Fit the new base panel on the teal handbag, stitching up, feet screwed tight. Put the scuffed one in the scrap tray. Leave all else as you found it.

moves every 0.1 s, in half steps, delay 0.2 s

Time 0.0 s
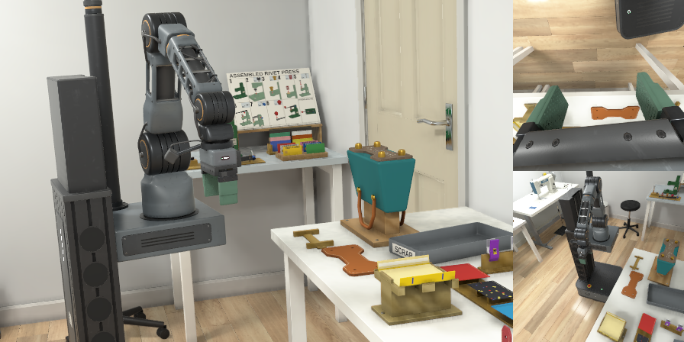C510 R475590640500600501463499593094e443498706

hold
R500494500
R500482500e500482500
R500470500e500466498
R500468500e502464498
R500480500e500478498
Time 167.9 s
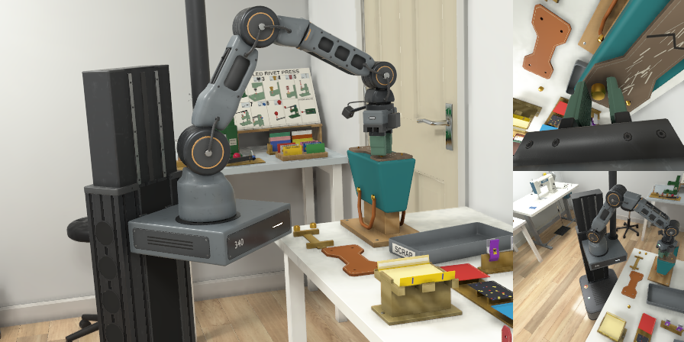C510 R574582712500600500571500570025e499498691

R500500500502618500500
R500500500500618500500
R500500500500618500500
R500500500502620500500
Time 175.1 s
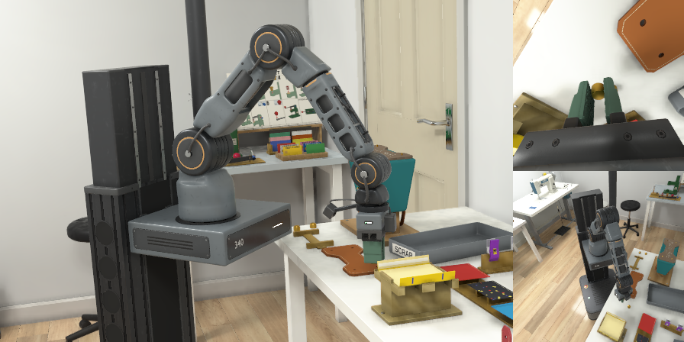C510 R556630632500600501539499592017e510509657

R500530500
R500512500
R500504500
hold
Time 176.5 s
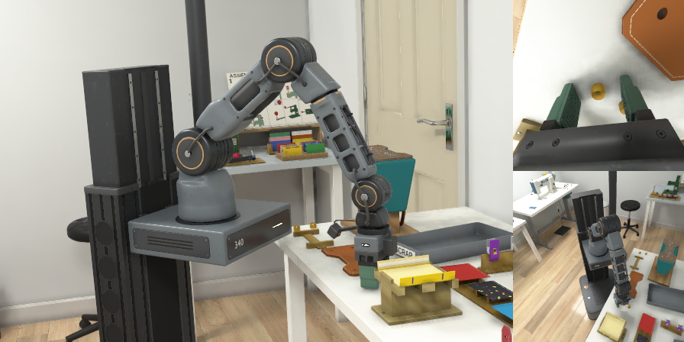C510 R556639631500600500549500587060e516517653

hold
R500486500
R500462502500504500500
R501432512500524500500
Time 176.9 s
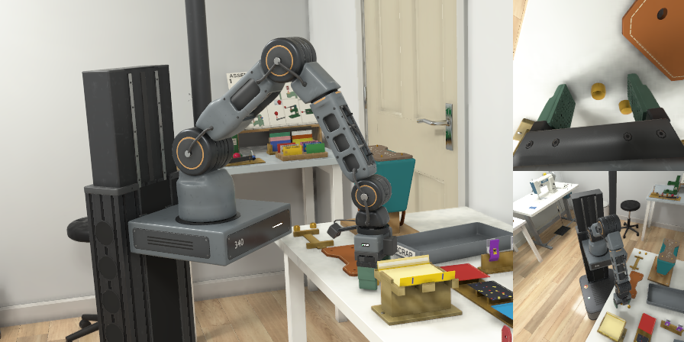C510 R556639631500600500549500587073e516517653

R505408526502558500500
R509396545502582500500
R512394561500596500500
R514398575500584500500
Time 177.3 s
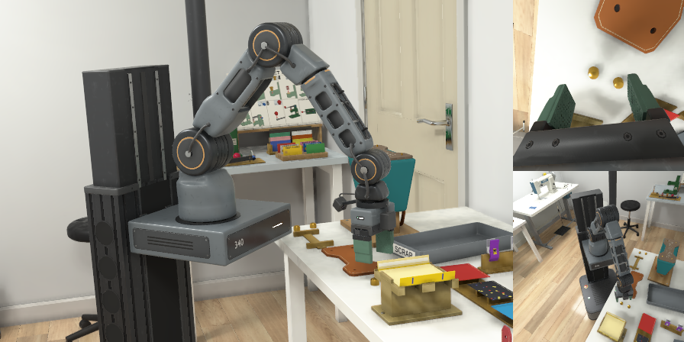C510 R557619636500600500577500563073e506505661

R515404583502556500500
R517410589502528500500
R518414591
R520418596
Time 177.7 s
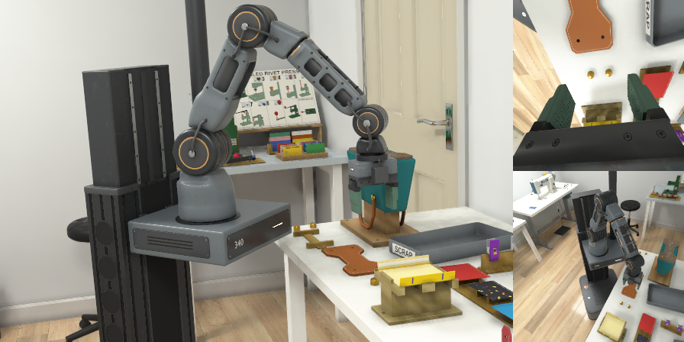C510 R560598653500600500597500523073e495496673

R521422600
R523428602502500500500
R523432606
R524436610
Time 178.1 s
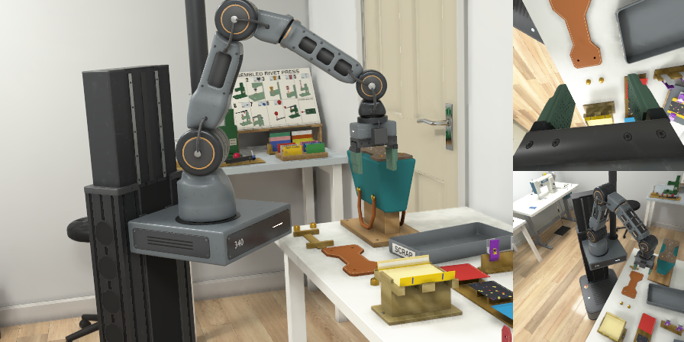C510 R564583672500600500597500523073e489493679

R524442612
R524450614
R525460620
R525476622
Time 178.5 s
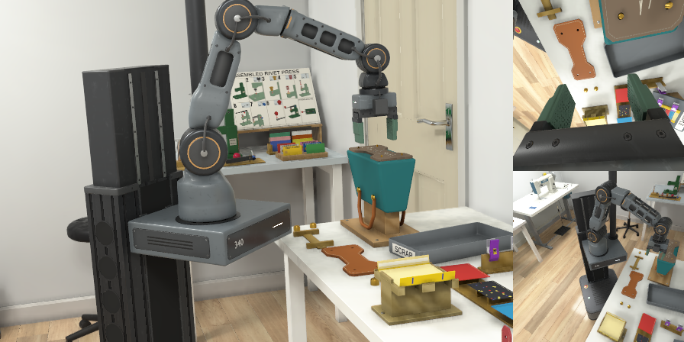C510 R569568699500600500597500522073e488493686

R525494622
R524522612
R520556590
R514578561
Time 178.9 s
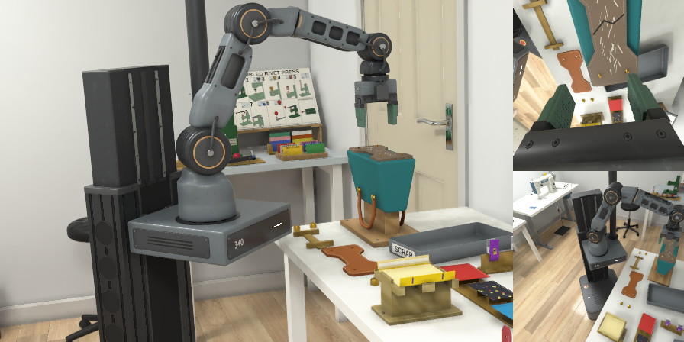C510 R574566725500600499597500522073e497497695

R509580531
R503566510
R500544502
R500524500
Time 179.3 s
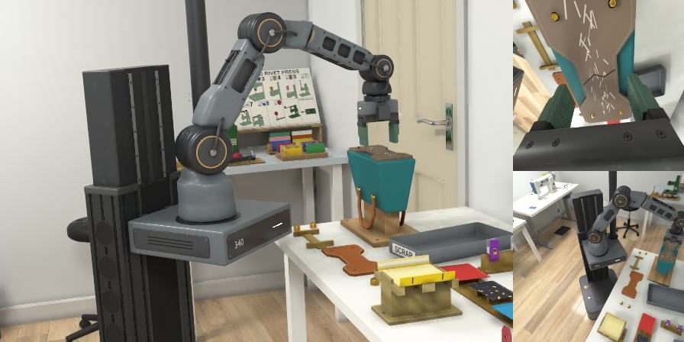C510 R576582733500600500597500522073e503502700

hold
hold
hold
R500502500
